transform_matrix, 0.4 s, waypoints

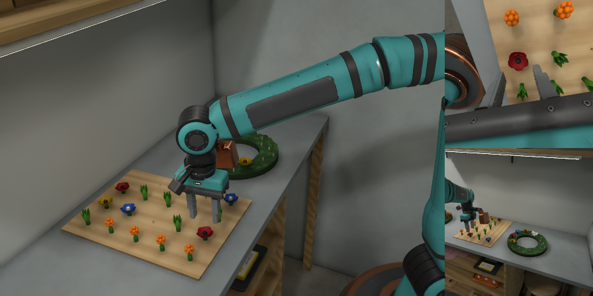R 532 358 78, 0 -1 -100, 96 29 0, 46. Camera 35 915 692, 53 -68 -51, -80 -60 -4
matrix: -0.285 0.958 -0.002 0.532 0.958 0.285 -0.006 0.358 -0.005 -0.004 -1.000 0.078; gripper: 0.046

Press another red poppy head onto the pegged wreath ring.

matrix: -0.287 0.958 -0.005 0.531 0.958 0.287 0.000 0.364 0.002 -0.004 -1.000 0.075
